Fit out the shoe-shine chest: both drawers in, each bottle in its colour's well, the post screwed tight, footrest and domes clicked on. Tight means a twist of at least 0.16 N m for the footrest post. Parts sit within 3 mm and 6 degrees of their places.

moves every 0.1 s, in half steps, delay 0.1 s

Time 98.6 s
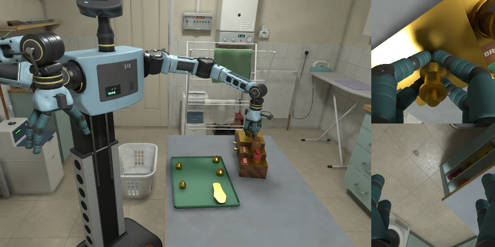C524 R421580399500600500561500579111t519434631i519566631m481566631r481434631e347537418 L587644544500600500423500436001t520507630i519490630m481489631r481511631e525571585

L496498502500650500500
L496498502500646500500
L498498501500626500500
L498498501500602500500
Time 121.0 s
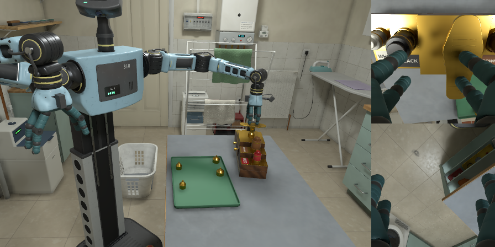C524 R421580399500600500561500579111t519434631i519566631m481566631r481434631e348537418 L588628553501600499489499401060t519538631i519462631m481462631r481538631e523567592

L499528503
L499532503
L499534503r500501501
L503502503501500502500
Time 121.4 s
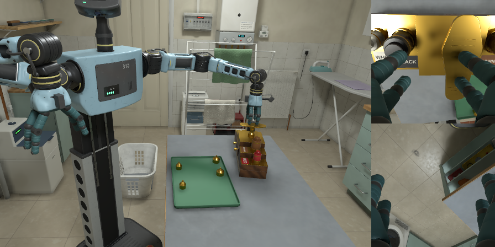C524 R420581399500600500561500579111t519434631i519566631m481566631r481434631e348537418 L588629553501600497489497401059t519537630i519462631m481462631r481537630e523567592

L502502504504500500500r500502502
Lr500502502
Lt500501501
Lr500502501
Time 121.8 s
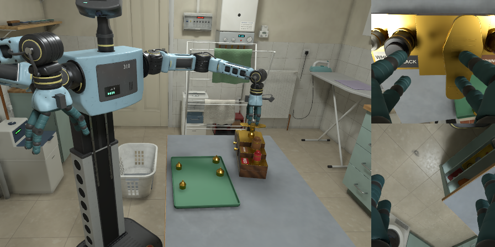C524 R421580399500600500561500579111t519434631i519566631m481566631r481434631e348537418 L589629553500600497489497401061t519538631i519462631m481462631r481538631e522567592

L500504500
L498500501504500500500t500495499i500506500m500506500r500495500
L494480500506500500500t500489499i500512500m500512500r500488500
L483458496t500488500i500512500m500512500
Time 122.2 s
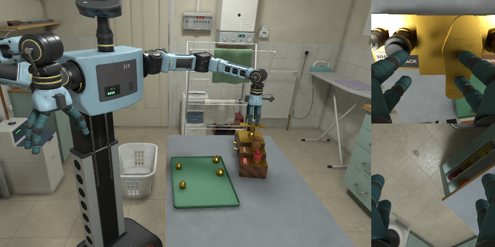C524 R421581399500600500561500579111t519434631i519566631m481566631r481434631e348537418 L588628553500600499489499401051t519533631i519466631m481467631r481534632e523567592

L451448481t500488500i500512500m500511500r500488500
L414456464t500485496i500524493m500523493r500477493
L385480451t500496500i500504500m500504500r500495500
L372504444t500489497i500516495m500516495r500483494
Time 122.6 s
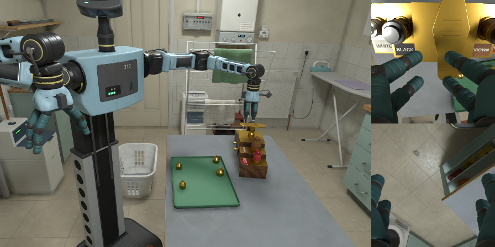C524 R421580400500600500561500579111t519434631i519566631m481566631r481434631e348537418 L579622548501600500489500401017t519518629i519485629m481485628r481515629e519565598

L368524441t500504502i500493502m500493503r500506502
L368536441
L369546443t500506502
L367550444m500496501
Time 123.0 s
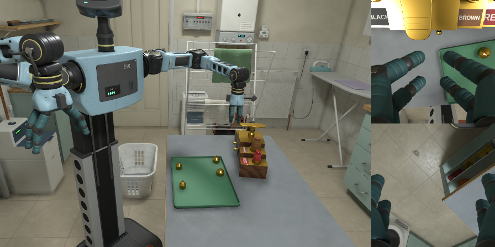C524 R421580399500600500561500579111t519434631i519566631m481566631r481434631e348537418 L559626539502600501489501401025t519521631i519480630m481480631r481519630e516565602

L367552444
L367554444
L371554442
L372556444
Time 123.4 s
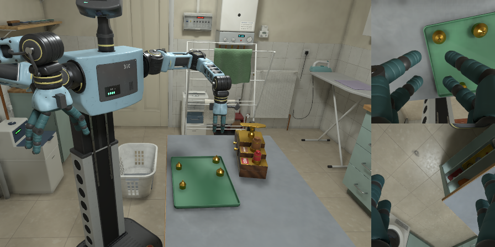C524 R421580399500600500561500579111t519434631i519566631m481566631r481434631e348537418 L541634531501600501489501401027t519521631i519478631m481479631r481521631e516566603

L374558443e525522462
L374560445
L377564446
L378568448
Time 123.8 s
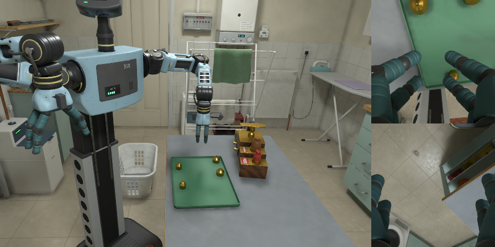C524 R421580399500600500561500579111t519434631i519566631m481566631r481434631e348537418 L519644521501600501489501401027t519521631i519478631m481479631r481521631e520571595

L382574448
L390578452
L411576462
L438568475e507544448
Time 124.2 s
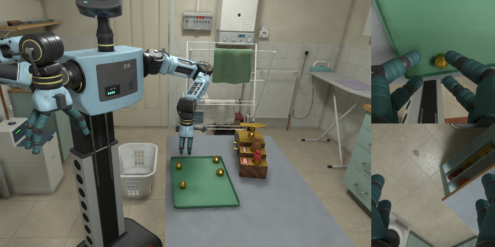C524 R421581399500600500561500579111t519434631i519566631m481566631r481434631e348537418 L503655514501600501489501401027t519521631i519478631m481479631r481521631e524578586

L464548486
L483526496498500501500
hold
hold
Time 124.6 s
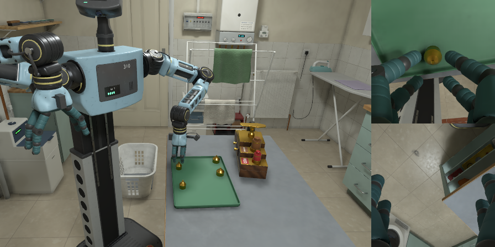C524 R421581399500600500561500579111t519434631i519566631m481566631r481434631e348537418 L497662511500600500489500401027t519521631i519478631m481479631r481521631e524584579

L499500503
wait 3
L502500504
hold
hold
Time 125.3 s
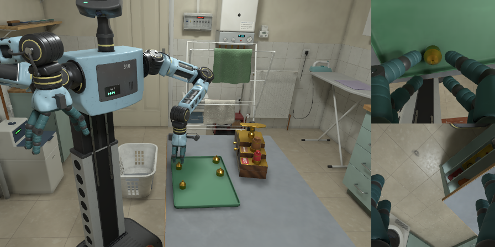C524 R421581399500600500561500579111t519434631i519566631m481566631r481434631e348537418 L497663511500600500489500401027t519521631i519478631m481479631r481521631e524584579

hold
L501512502t500495500i500504500m500505500r500496500
L501526502
L499540503t500495500m500505500r500496500
L499548503t500495500i500504500m500505500r500496500
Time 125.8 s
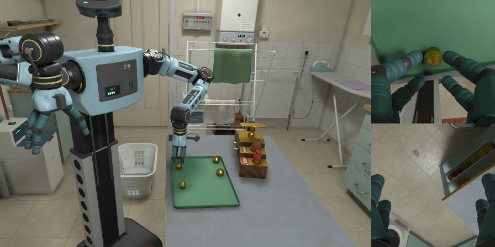C524 R421581399500600500561500579111t519434631i519566631m481566631r481434631e348537418 L498665511500600500489500401020t519517631i519481631m481483631r481518631e524586578

L499546503t500495500i500504500m500505500r500496500
L499540503t500495500m500505500r500496501
L499526503t500495500i500504501m500505500r500496501
Lt500495500i500504501m500505500r500495500
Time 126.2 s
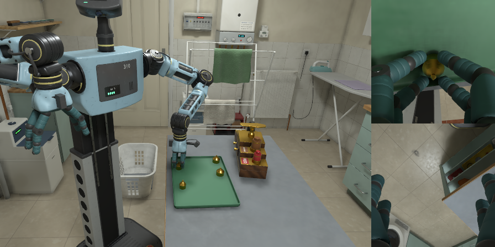C524 R421581399500600500561500579111t519434631i519566631m481566631r481434631e348537418 L498671511500600500489500401011t519512631i519485631m481487631r481514631e523588577

Lt500500499i500504501m500500499r500494500
Lt500502500i500506500m500499500r500494500
Lt500502500i500506500r500494500
L501496502i500507499r500495499
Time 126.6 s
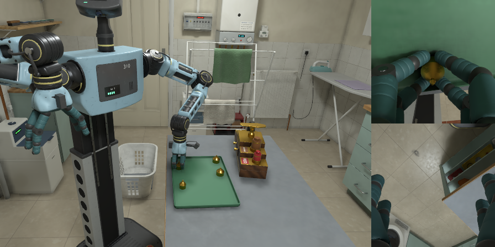C524 R421581399500600500561500579111t519434631i519566631m481566631r481434631e348537418 L498673511500600500489500401004t519510631i519490632m481488631r481509632e523589577

L504474500500498500500t500497499i500506497m500506498r500494497
L515448500500494500500t500492497i500511494m500512495r500488494
L542424498500484500500t500489496i500515492m500516493r500484492
L573412499500472500500
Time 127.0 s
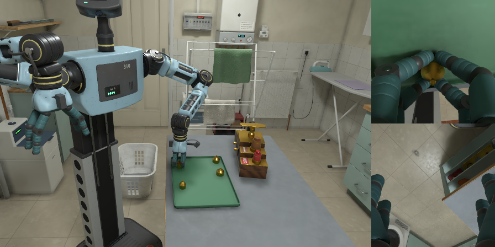C524 R421581399500600500561500579111t519434631i519566631m481566631r481434631e348537418 L499668511500600500491500400000t519508630i519494630m481492630r481506631e524586579

L601412494500462500500
L618420493500454500500
L629432493500450500500
L633442494500448500500
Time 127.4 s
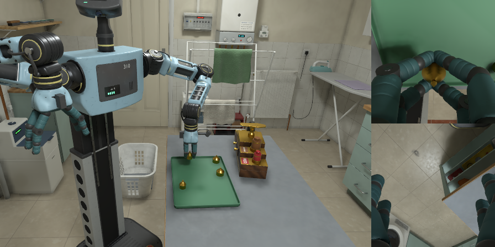C524 R421581399500600500561500579111t519434631i519566631m481566631r481434631e348537418 L515655510500600500511500401000t519506630i519496630m481495629r481502630e524579583

L635450493500448500500e509472494
L635454493500448500500
L637458492499448498500m500511495
L635460493499448498500
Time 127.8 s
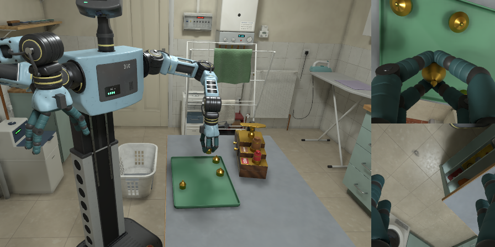C524 R421581399500600500561500579111t519434631i519566631m481566631r481434631e348537418 L536647509499600500539501408000t519506630i519495630m481495629r481502630e526575582

L635462493499448498500
L635466493499448498500
L634468491499448498500
L634472491501448497500
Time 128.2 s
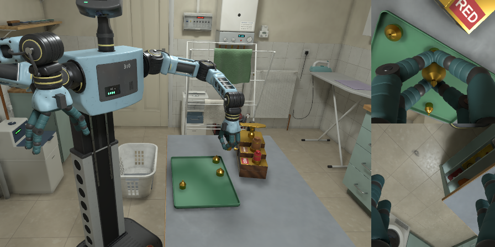C524 R421580399500600500561500579111t519434631i519566631m481566631r481434631e347537418 L558642507499600500563500423000t519506630i519495630m481495630r481502630e528574575

L633476492501448497500
L624484493501452497500
L602498496501460497500t499492496
L572510497500472496500
